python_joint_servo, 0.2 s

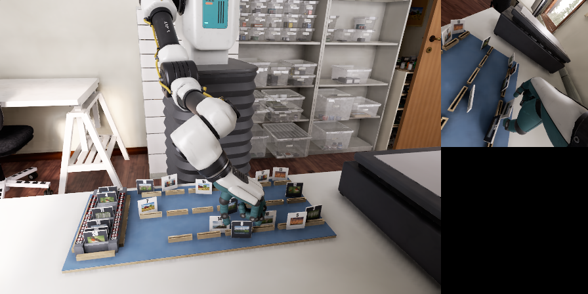R joints 43 -3 49 33 -78 -72, 585 -102 58, 0 0 -100, 33 94 0, 35, tips 15 12 124, 15 81 125, 7 43 75, -10 40 66, -21 39 60. Torso joints 388. Base. Camera 1065 -333 460, -86 31 -39, 33 94 2
arm.servo_j([0.745, -0.052, 0.859, 0.569, -1.363, -1.256])
arm.gripper.move(0.035)
arm.move_thumb(0.015, 0.012, 0.124)
arm.move_index(0.015, 0.081, 0.125)
arm.move_middle(0.007, 0.043, 0.075)
arm.move_ring(-0.010, 0.040, 0.066)
arm.move_little(-0.021, 0.039, 0.060)
torso.move(0.388)
base.move(0.000, 0.000, 0.000)

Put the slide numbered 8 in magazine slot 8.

arm.servo_j([0.749, -0.051, 0.833, 0.572, -1.343, -1.270])
arm.gripper.move(0.028)
arm.move_thumb(0.015, 0.017, 0.124)
arm.move_index(0.015, 0.076, 0.125)
arm.move_ring(-0.010, 0.040, 0.065)
